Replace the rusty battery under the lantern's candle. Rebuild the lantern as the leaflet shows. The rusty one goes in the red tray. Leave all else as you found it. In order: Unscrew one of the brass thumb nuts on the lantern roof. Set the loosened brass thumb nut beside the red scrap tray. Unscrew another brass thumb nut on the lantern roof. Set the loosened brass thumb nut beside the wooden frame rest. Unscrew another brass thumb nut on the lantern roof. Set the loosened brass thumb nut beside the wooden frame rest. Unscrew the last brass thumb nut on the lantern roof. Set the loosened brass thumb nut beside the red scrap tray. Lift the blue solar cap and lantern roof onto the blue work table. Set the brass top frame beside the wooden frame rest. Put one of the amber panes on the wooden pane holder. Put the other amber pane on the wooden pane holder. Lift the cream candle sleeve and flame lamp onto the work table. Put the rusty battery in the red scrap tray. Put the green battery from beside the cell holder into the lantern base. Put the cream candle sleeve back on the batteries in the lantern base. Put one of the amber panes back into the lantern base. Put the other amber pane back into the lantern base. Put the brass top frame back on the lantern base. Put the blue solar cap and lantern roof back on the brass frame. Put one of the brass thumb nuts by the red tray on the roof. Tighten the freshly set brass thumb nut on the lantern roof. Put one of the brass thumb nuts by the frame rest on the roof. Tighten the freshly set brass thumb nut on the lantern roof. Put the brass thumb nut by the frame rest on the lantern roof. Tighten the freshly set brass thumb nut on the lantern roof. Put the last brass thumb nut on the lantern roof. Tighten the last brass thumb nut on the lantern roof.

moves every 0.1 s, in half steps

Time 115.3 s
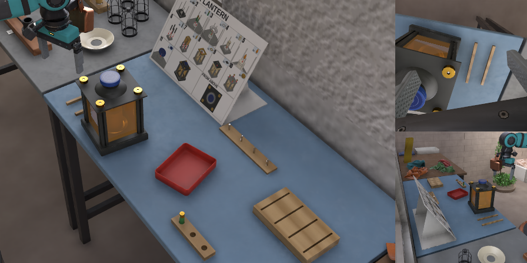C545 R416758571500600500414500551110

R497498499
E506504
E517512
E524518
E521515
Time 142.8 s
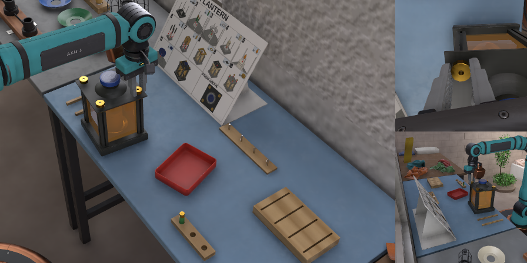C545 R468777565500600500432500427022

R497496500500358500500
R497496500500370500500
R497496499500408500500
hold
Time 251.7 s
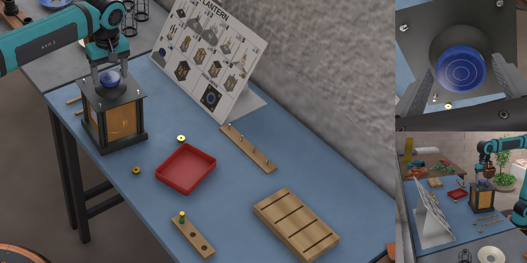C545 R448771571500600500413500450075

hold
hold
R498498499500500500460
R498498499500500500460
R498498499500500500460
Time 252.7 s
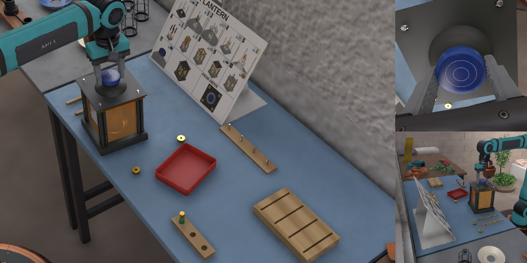C545 R448770571499600500413500450057

R511422504501498498500
R535430520
R564448537500494500500
R596476557500492500500
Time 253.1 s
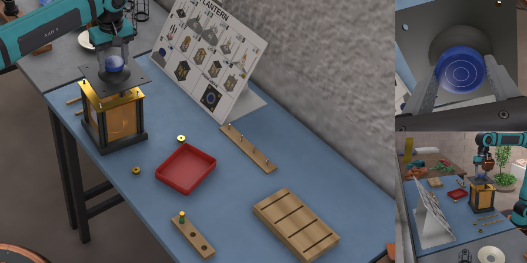C545 R453758573500600501414500449057

R621496570500490500500
R632510575498490499500
R631516574498490499500
R611522564501492498500
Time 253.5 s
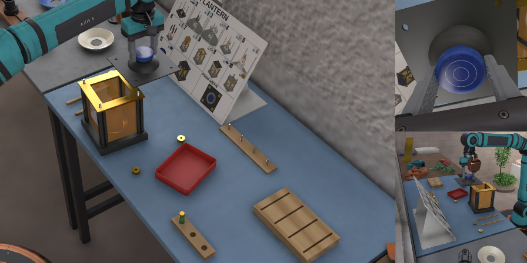C545 R474759585499600500417499444057

R587530550501492498500
R554556531
R529586518
R513620509
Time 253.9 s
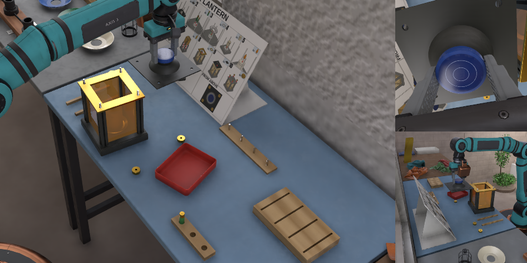C545 R486768592500600500419500441057

R505640506
R503654502
R502658504
R502650501
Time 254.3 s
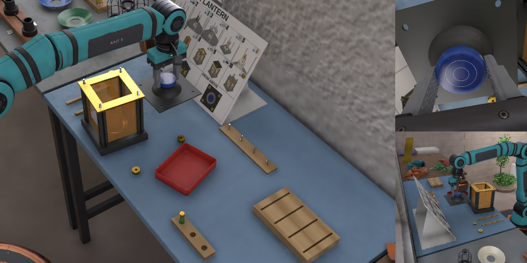C545 R488793593500600500419500441057

R499634502
R498606499
R496574499
R496538499
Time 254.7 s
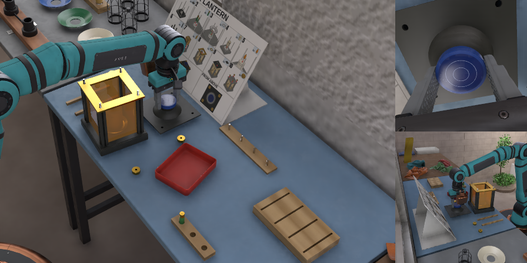C545 R488814594500600500419500441057

R496514499
hold
hold
R498498499500498500513
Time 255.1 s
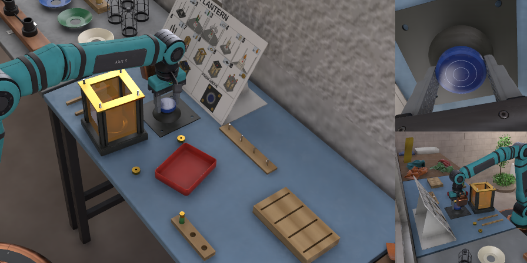C545 R488816594500600500419500441057

hold
hold
hold
R498494499
R498480499
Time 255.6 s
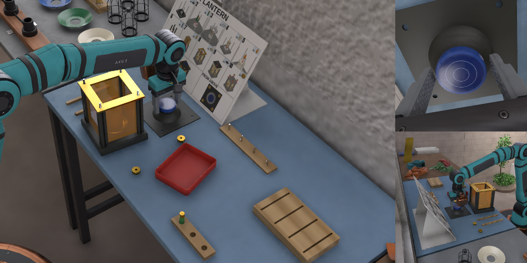C545 R488816593500600500420500440070

R497458500
R494426498501504498500
R487398498500510500500
R475372494500524500500
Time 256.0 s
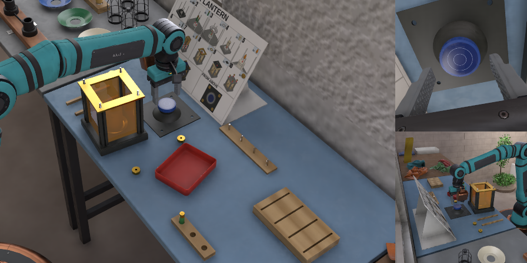C545 R487804593500600501418500443070

R460360491500538500500
R447358489500554500500
R439362485500562500500
R438384486500564500500
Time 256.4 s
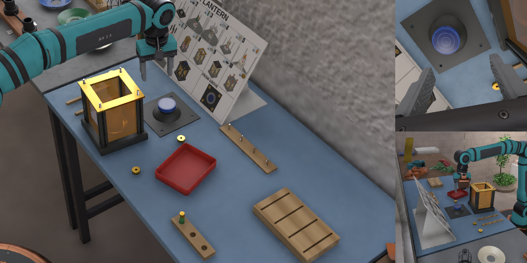C545 R479781591500600501405500470070

R435408484500564500500
R424440484500574500500
R408464480500590500500
R391482475500608502500
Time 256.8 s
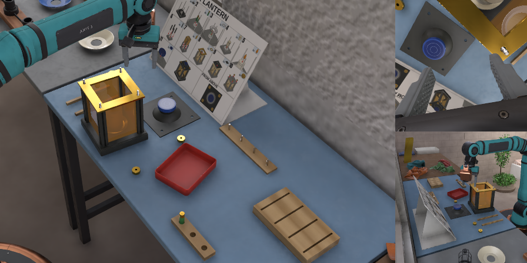C545 R466771589500600500401500514070

R380492474500618502500
R381502474500618502500
R388510476500612500500
R410516479500590500500
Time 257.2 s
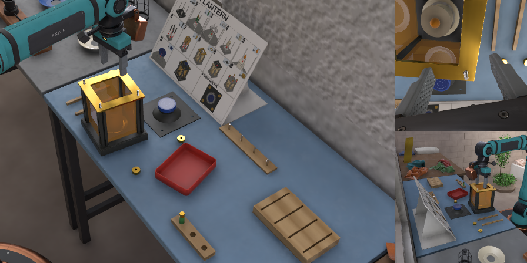C545 R447772585500600500431500572070

R433516485500566500500
R461510490500538500500
hold
hold
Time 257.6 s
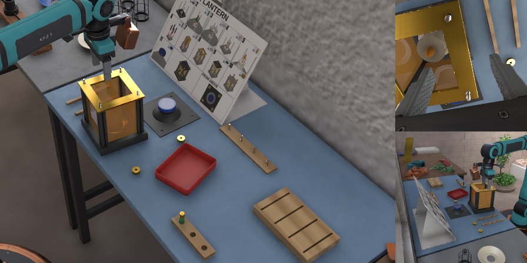C545 R441774583501600500449500586070

hold
hold
R499514497500502500472
R499530497
R499542497
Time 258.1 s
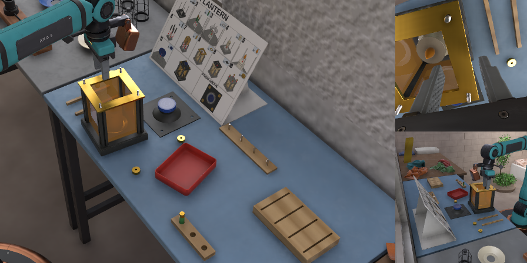C545 R441776583500600500450500586042

R498540499
R498526499
hold
hold
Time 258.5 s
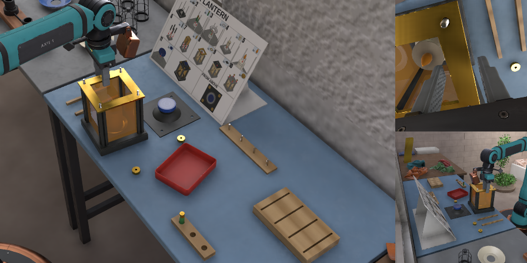C545 R441782583500600500450500587042

hold
R500498500500500500460
R500498500500500500460
R498498499500500500473
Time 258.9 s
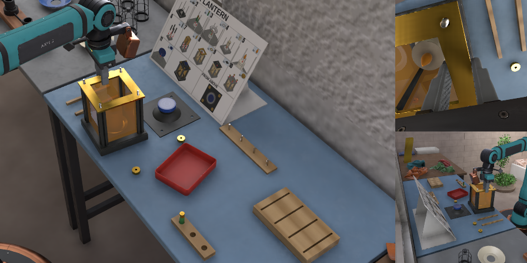C545 R441782583500600500450500586026

hold
R498496499
R498480499
R498460499
R498434499
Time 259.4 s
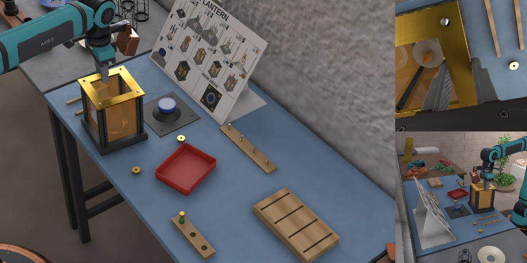C545 R441778583500600500450500587026

R494416503
R484416523500498500500
R469426545500494500500
R451450573500492500500
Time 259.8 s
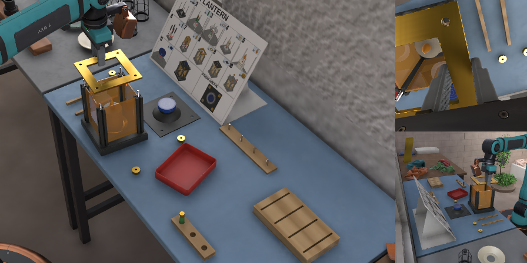C545 R438766588500600500448500586026

R435470594500490500500
R425488611500490500500
R422504616499488502500
R427528608499490502500
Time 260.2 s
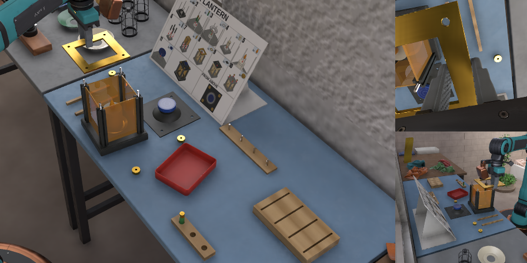C545 R426764606500600500443500582026

R437554593500492500500
R452586569
R465612549
R479634529502498501500
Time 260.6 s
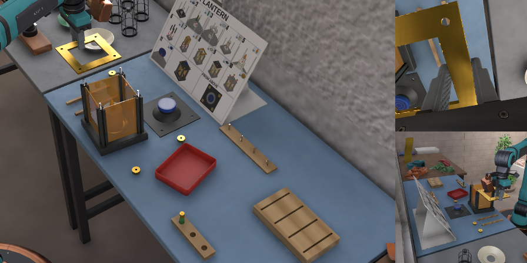C545 R418778618500600500441500581026

R486646519
R492652511
R491652508
R494642505
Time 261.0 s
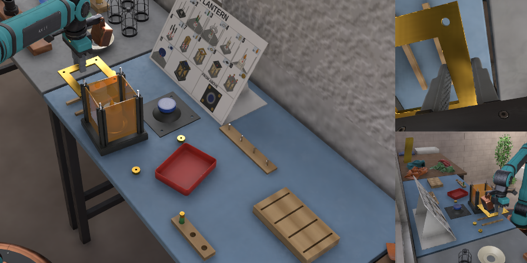C545 R417804621500600500440499580026

R495628504
R497600500
R498570499
R500536497
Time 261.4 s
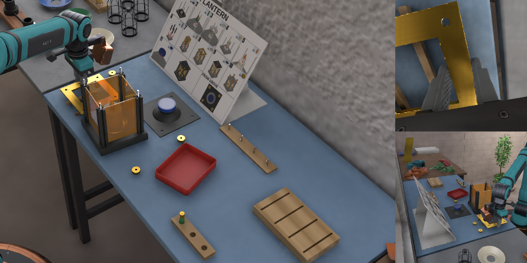C545 R416821621500600500441499580026

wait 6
R501498498
hold
hold
R500498497500500500512
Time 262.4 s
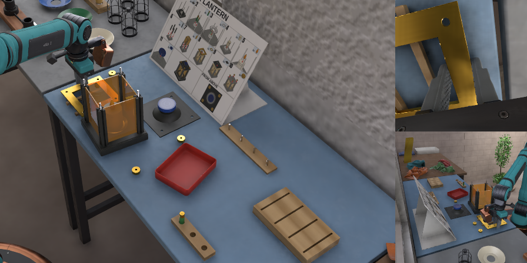C545 R417822621500600500441500581026

hold
hold
hold
R500488500
R500470500
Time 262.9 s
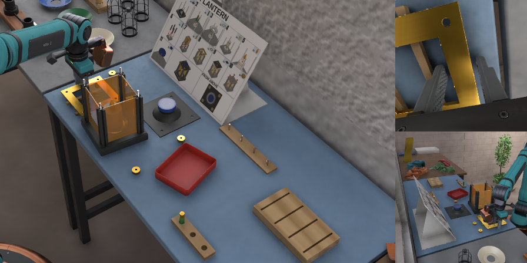C545 R417822621500600500441500580038

R502442494500496500500
R505412484500488500500
R510390463500474500500
R518376438500454500500
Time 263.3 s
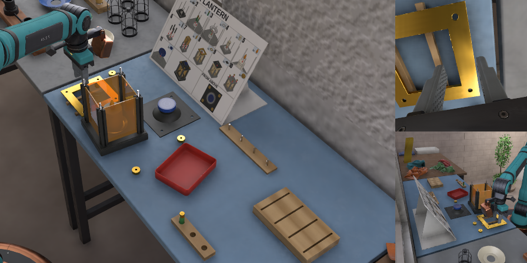C545 R417810619500600500436500577038

R526374415500438500500
R533376399500426500500
R536380392500420500500
R538384389500418500500
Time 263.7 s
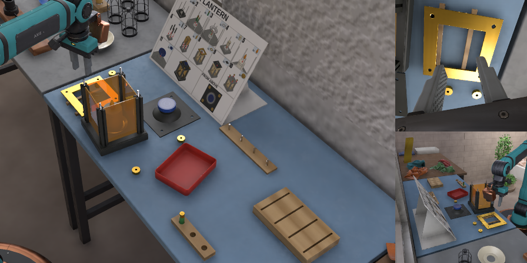C545 R422792606500600501415500552038

R537388386499418498500
R538394381499414498500
R539416377498412499500
R541446376498412500500
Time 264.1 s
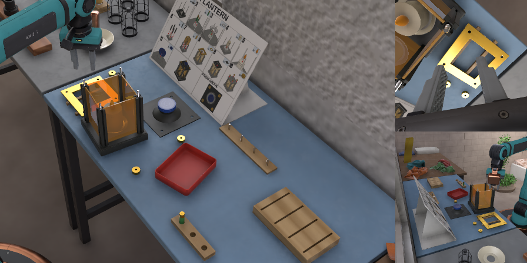C545 R429772585500600501400500500038

R538482384498420500500
R534514398498430500500
R525534420498446500500
R519542443498462499500
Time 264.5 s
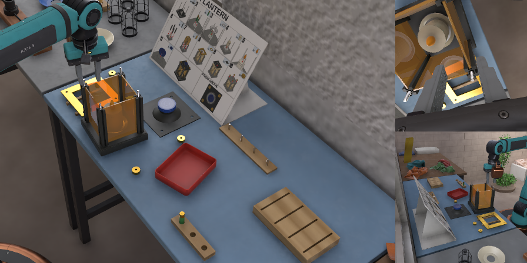C545 R434772567500600501409500458038

R510536465498478499500
R505522482
hold
R499500497500498500500
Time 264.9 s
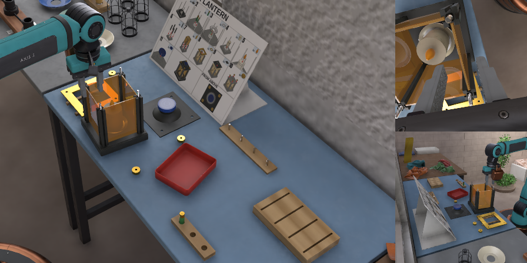C545 R436777563500600500414500450038

hold
hold
hold
R498516499500500500484
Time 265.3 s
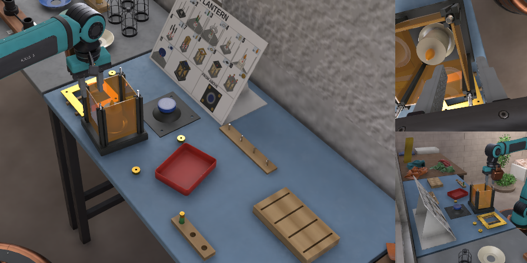C545 R436777563500600500414500449038

R498534499
R498546499
R499544497
R499530497
